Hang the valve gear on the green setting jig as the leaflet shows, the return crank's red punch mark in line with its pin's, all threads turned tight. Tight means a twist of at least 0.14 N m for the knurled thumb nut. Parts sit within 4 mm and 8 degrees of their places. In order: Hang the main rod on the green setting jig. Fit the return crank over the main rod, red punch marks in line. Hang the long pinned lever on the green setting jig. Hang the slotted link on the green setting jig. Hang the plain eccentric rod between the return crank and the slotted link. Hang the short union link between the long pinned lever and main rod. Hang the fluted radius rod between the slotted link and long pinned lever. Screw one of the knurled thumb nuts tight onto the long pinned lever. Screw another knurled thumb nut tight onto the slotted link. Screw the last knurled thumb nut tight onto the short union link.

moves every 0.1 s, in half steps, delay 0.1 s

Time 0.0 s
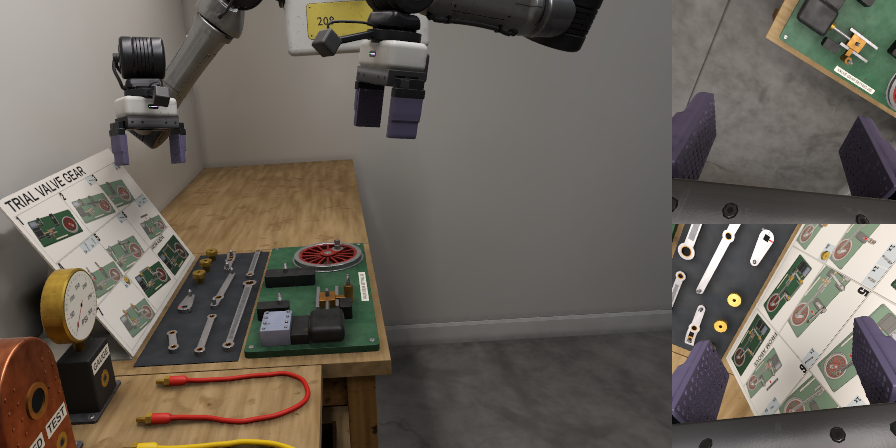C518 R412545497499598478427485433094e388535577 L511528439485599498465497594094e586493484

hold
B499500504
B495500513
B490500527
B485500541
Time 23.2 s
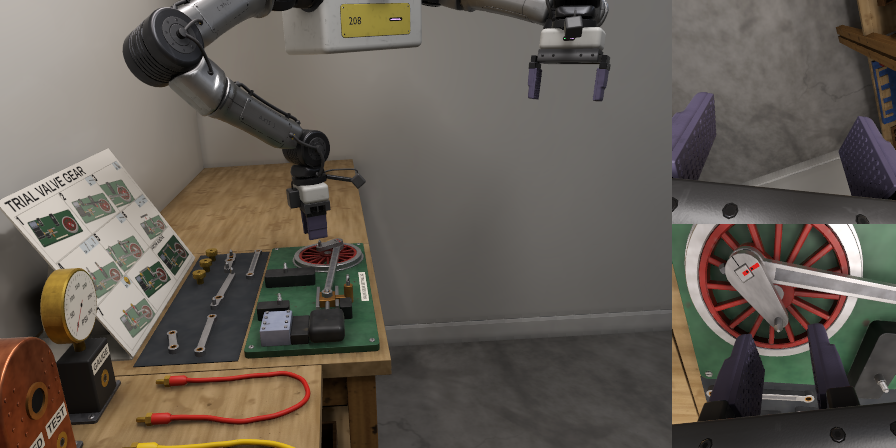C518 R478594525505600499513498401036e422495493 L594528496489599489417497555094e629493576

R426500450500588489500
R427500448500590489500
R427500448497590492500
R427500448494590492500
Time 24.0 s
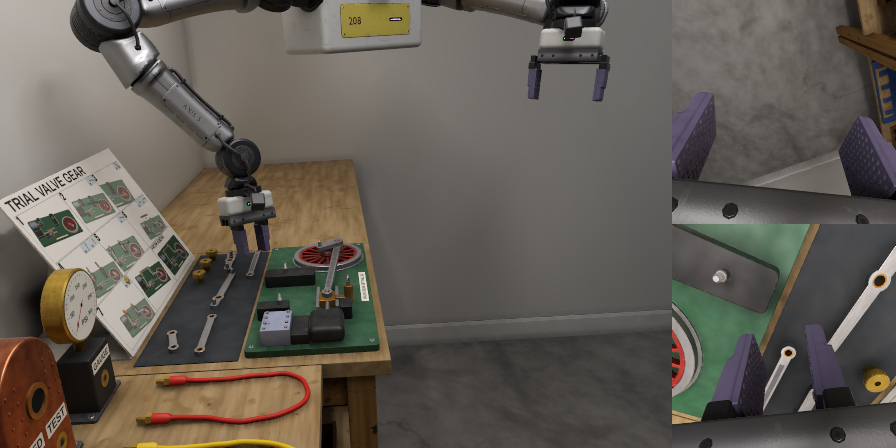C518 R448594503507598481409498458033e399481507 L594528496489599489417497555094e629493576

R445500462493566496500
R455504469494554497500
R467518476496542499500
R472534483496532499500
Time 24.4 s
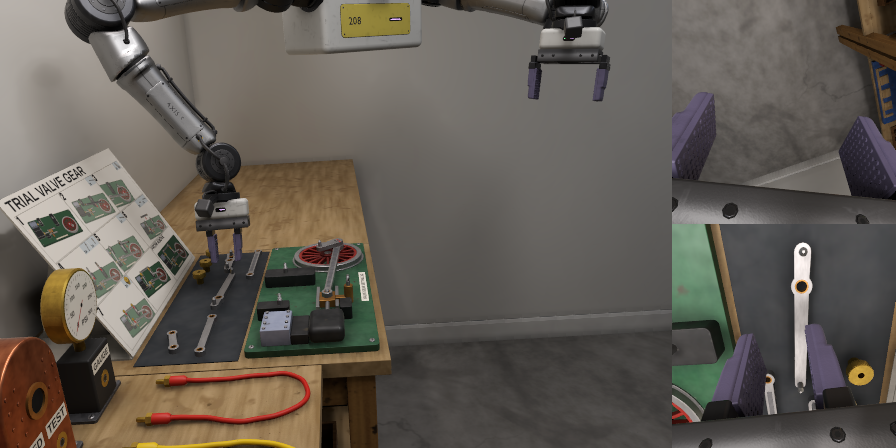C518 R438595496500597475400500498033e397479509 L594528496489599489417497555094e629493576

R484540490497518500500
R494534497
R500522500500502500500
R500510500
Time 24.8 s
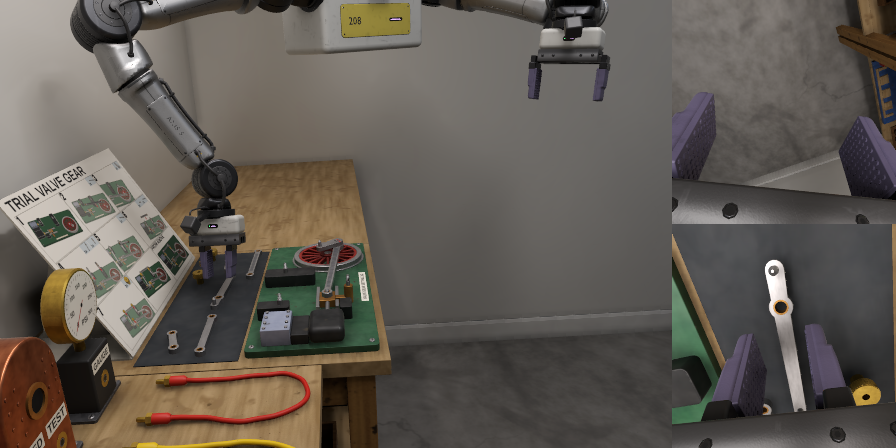C518 R436602495498597474400500506033e400484507 L594528496489599489417497555094e629493576

hold
R500500500
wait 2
R500516497e513512490
R501532493497500500500
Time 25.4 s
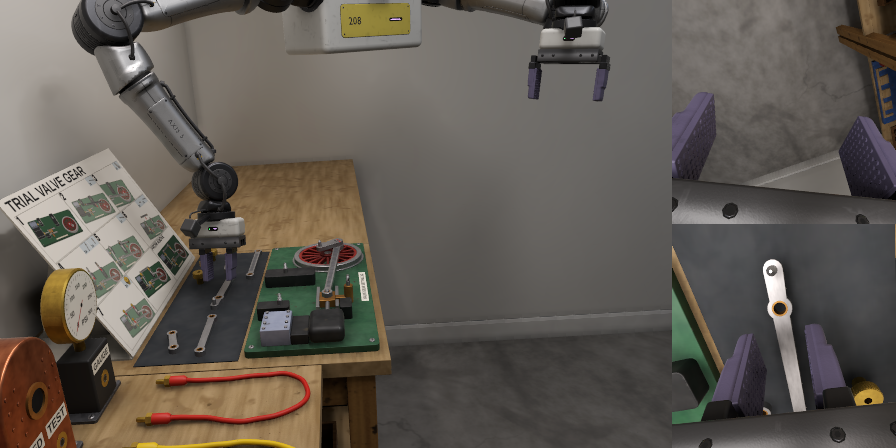C518 R436602495498597474400500507033e401485507 L594528496489599489417497555094e629493576

R501536493
R499528499
R497516500
hold
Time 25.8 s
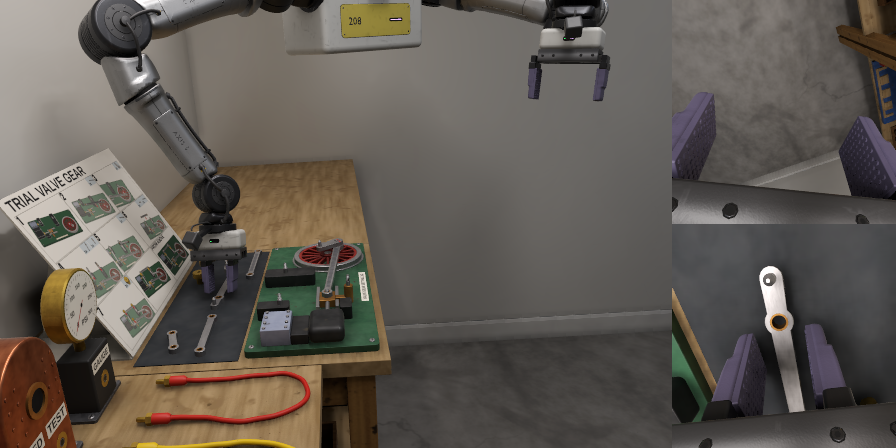C518 R436609494498596473400500507033e404490505 L594528496489599489417497555094e629493576

hold
R500500500500500500467
hold
hold
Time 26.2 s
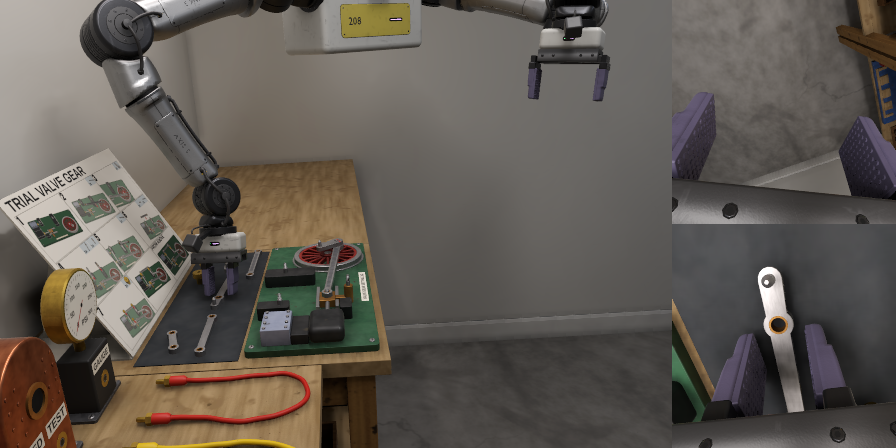C518 R436609494498596473400500507029e404490505 L594528496489599489417497555094e629493576

hold
hold
hold
hold
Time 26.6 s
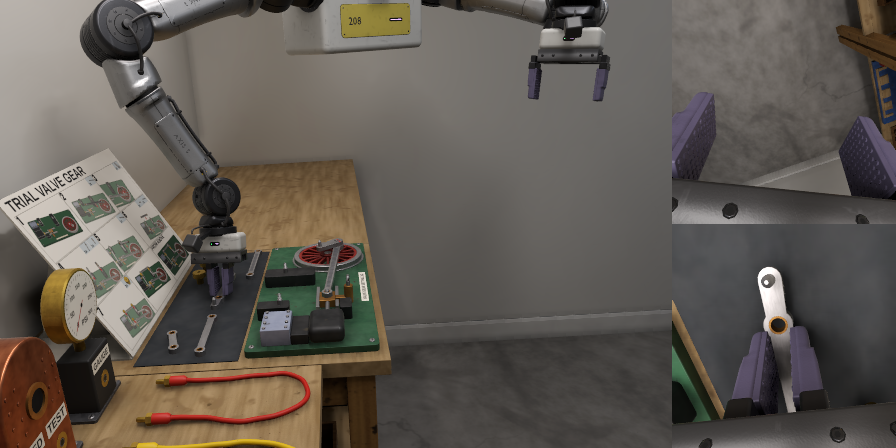C518 R436609494498596473400500507013e404490505 L594528496489599489417497555094e629493576

hold
R500478500
R501456499500502500500
R507434490500510500500
R517428483500520500500
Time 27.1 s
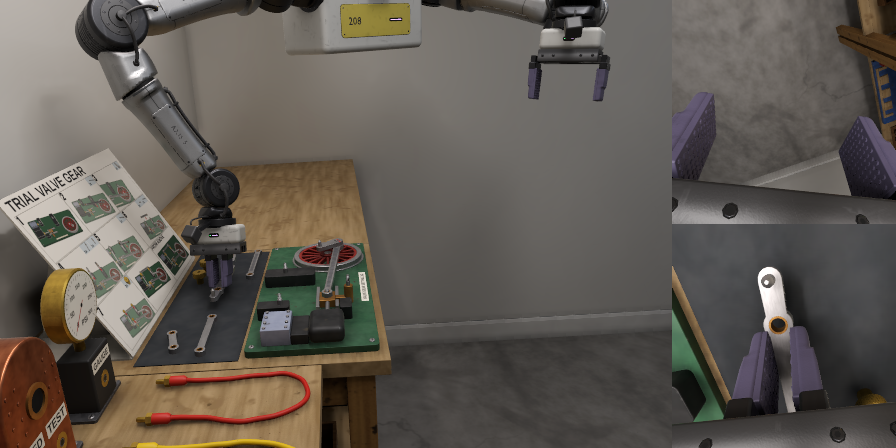C518 R436602494498596473400500509013e401484506 L594528496489599489417497555094e629493576

R524440479500530500500
R527464476500536500500
R535484470500544500500
R545494463500554500500
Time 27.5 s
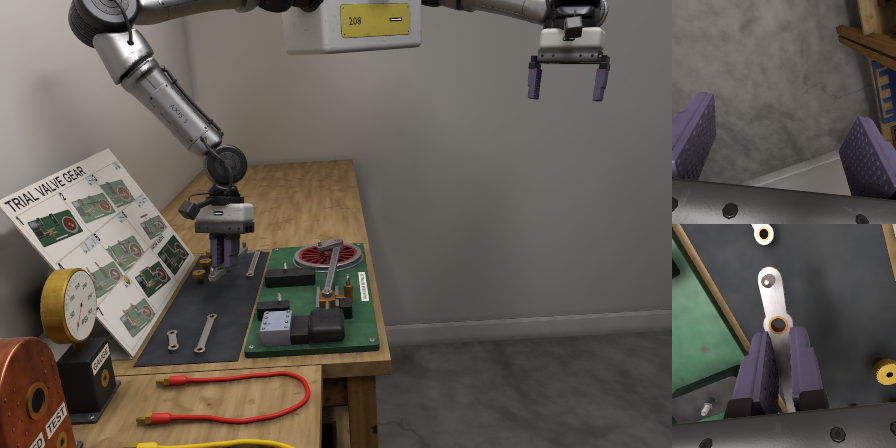C518 R442593489491596474406500534013e400481506 L594528496489599489417497555094e629493576

R556498454500570500500
R563500447500582500500
R570500443500586500500
R570500443500586500500e566538458
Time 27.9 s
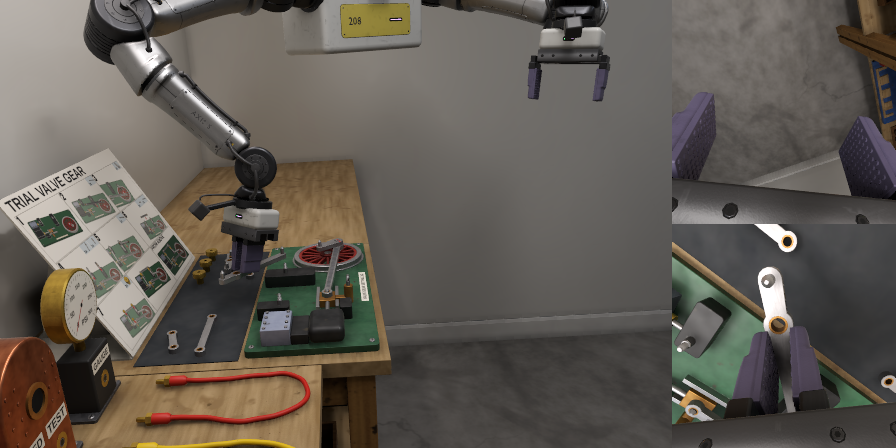C518 R455593479479596483437500578013e410489499 L594528496489599489417497555094e629493576

R569498444500584500500e565532463
R565498449499578499500e561526467
R555500459499566499500e551526477
R544500467500552500500e539518483
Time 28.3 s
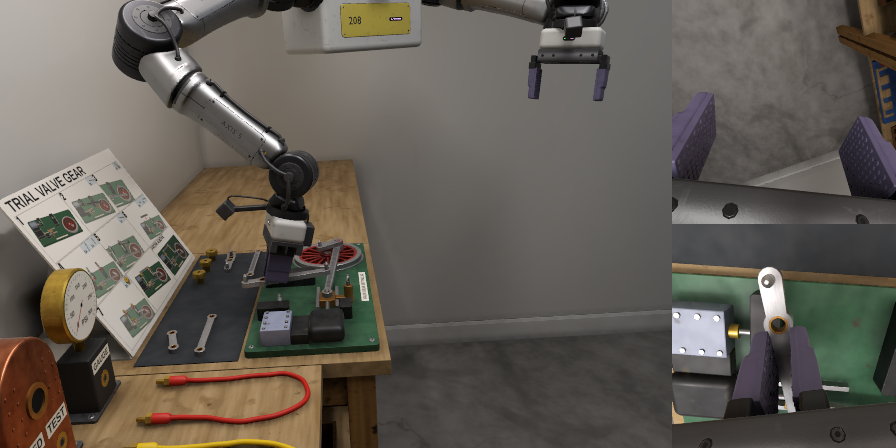C518 R468593469474596496487501599013e422495492 L594528496489599489417497555094e629493576

R527502479500534500500
R517506486499520499500
R506508494
R503506497500504500500
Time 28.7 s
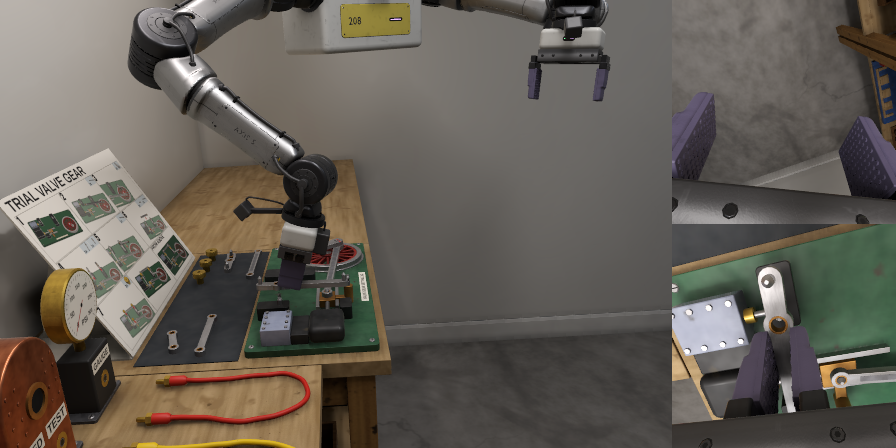C518 R472594465474596500505501600013e427498491 L594528496489599489417497555094e629493576

hold
hold
hold
R499504501
R499510501
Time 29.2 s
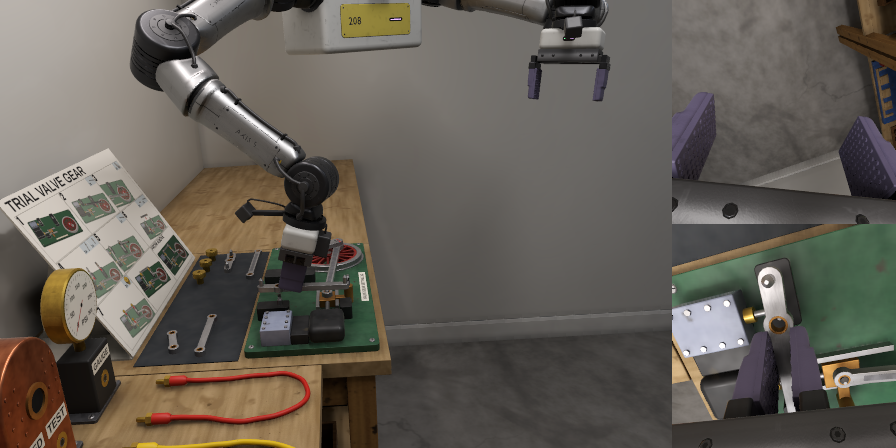C518 R472594465473596501506501600013e427498491 L594528496489599489417497555094e629493576

R500516500503498500500
R500516500
R500516500500500500500
R500516500
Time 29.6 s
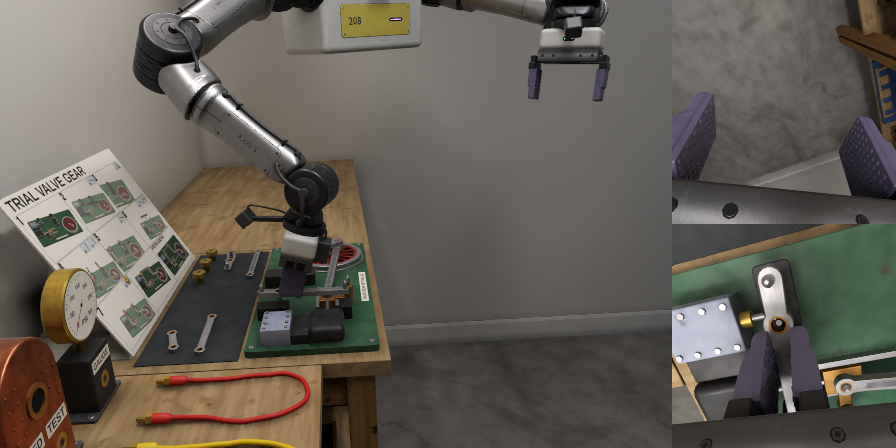C518 R472598465473596502505500600013e429500491 L594528496489599489417497555094e629493576

R500516500
R500516500
hold
hold
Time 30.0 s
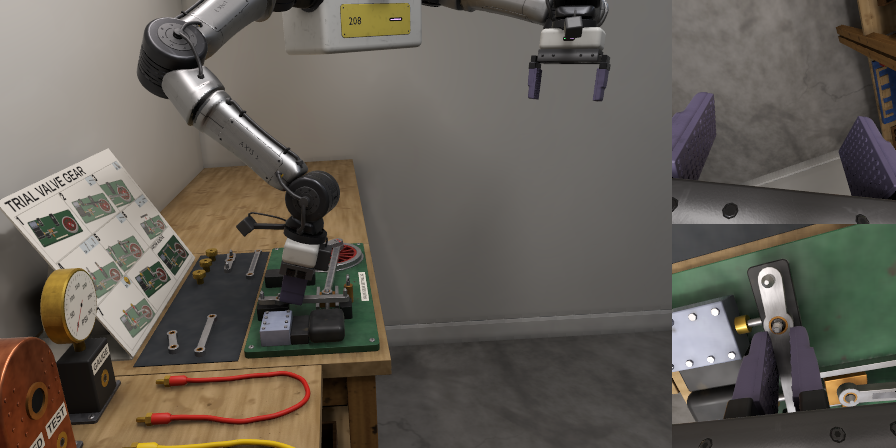C518 R472601465473596501506500600013e430502491 L594528496489599489417497555094e629493576

R500500500
hold
R500500500500500500511
hold
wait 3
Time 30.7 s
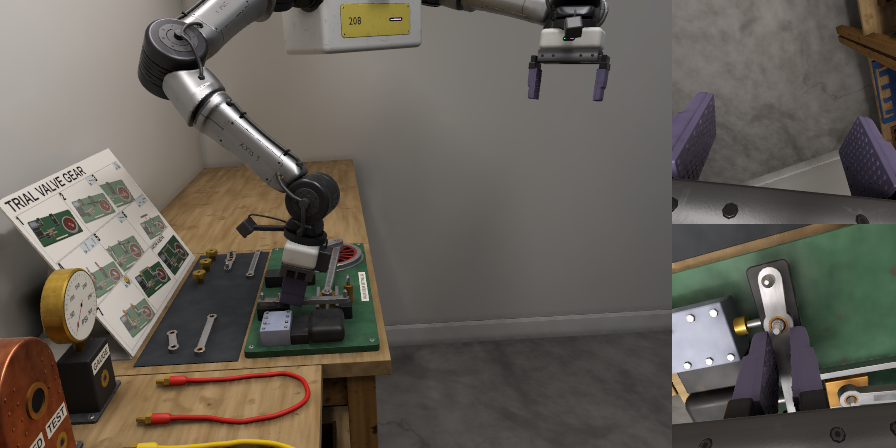C518 R472601465473596501506500600019e430502491 L594528496489599489417497555094e629493576

hold
hold
hold
R499480501
R496462507500506500500
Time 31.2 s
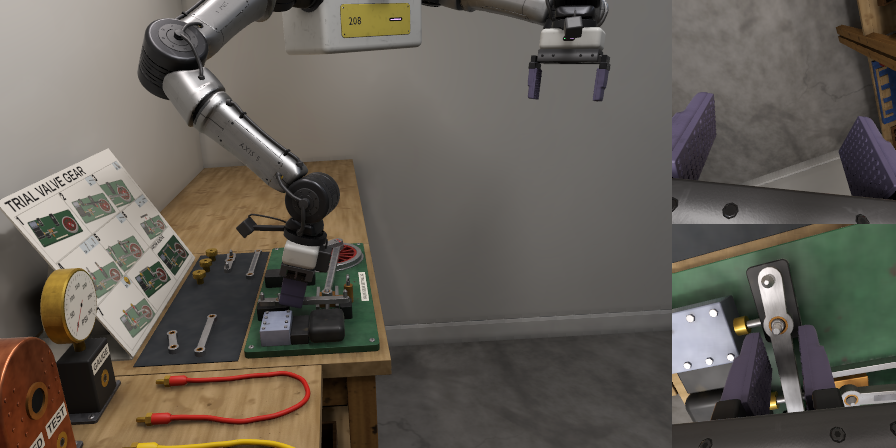C518 R472600466473596501506500600024e429501491 L594528496489599489417497555094e629493576

R482462530499520496500
R466478557499536493503
R448492587496552490500
R441498602494564489504
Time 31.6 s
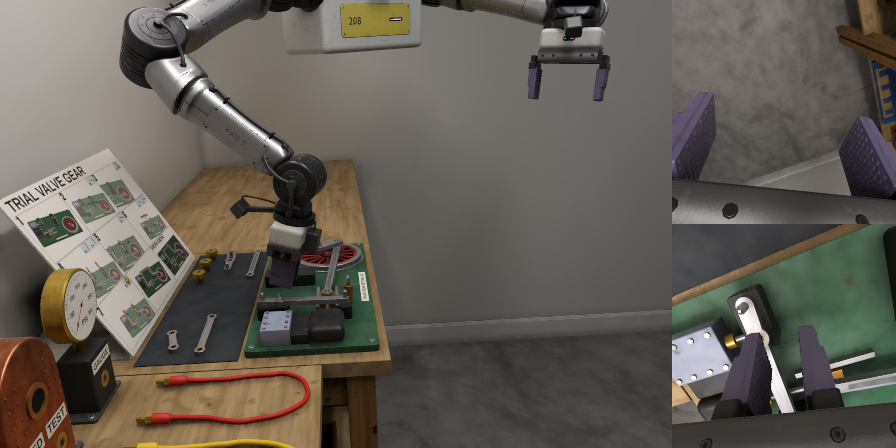C518 R466594476478597505528501596027e418495495 L594528496489599489417497555094e629493576

R434502612494572489500
R434502612496574487500
R434500612494574489500
R434500609491572492503
